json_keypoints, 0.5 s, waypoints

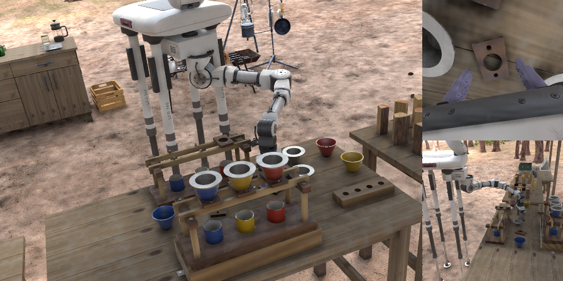R 755 -41 48, 1 0 -100, -29 96 0, 80. Base. Camera 1988 -958 1010, -79 43 -45, 53 84 -12
{"arm": {"points": [754.5, -41.4, 168.0, 770.1, -88.7, 48.0, 740.7, 6.7, 48.1]}, "base": [0.0, 0.0, 0.000]}

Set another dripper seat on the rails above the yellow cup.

{"arm": {"points": [754.5, -41.0, 137.9, 769.8, -88.5, 17.9, 741.3, 7.3, 18.0]}, "base": [0.1, -0.2, 0.000]}
